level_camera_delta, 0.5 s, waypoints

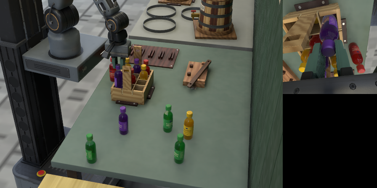R -98 831 1444, 0 100 0, -97 0 24, 21. Base. Camera 993, 0 56 83, 100 1 0

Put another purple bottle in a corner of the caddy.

R500539500500499500515 B500500500
